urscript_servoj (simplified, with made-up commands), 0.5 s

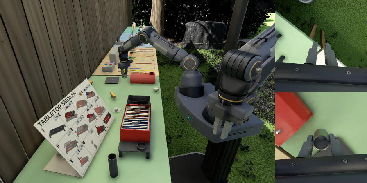R joints 31 52 -41 59 22 61 -11, 414 -646 78, 0 0 -100, 78 62 0, 35. L joints 17 -12 -7 114 -21 71 2, 272 387 298, 0 0 -100, -34 94 0, 16. Torso joints 574. Base. Camera 618 729 675, -20 -85 -48, -97 23 -1
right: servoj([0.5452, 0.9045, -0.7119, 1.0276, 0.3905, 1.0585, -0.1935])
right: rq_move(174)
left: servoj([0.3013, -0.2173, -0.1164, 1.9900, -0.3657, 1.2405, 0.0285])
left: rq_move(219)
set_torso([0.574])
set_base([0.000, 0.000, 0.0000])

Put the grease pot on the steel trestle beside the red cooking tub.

right: servoj([0.4547, 0.8024, -0.7475, 1.1075, 0.3489, 1.0935, -0.1977])
right: rq_move(197)
left: servoj([0.3017, -0.2173, -0.1172, 1.9905, -0.3656, 1.2395, 0.0276])
set_base([0.000, 0.000, 0.0003])
